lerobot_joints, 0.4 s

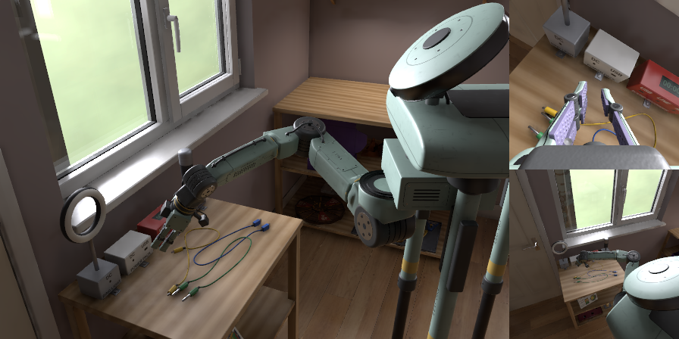R joints 66 104 -91 110 74 -66 42, 817 -104 872, 55 -9 -83, 10 -98 17, 24. Torso joints 597. Base. Camera 456 957 1664, 7 -88 -47, -100 -6 -3
{"j1.pos": 66.1, "j2.pos": 104.0, "j3.pos": -90.5, "j4.pos": 110.5, "j5.pos": 73.9, "j6.pos": -65.9, "j7.pos": 42.5, "grip.pos": 20, "t1.pos": 596.9, "forward.pos": 0.0, "left.pos": 0.0, "turn_left.pos": 0.0}

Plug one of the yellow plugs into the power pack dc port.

{"j1.pos": 67.6, "j2.pos": 104.0, "j3.pos": -89.7, "j4.pos": 92.8, "j5.pos": 98.3, "j6.pos": -76.6, "j7.pos": -2.3, "grip.pos": 20, "t1.pos": 596.3, "forward.pos": -0.1, "left.pos": -0.1, "turn_left.pos": 0.0}
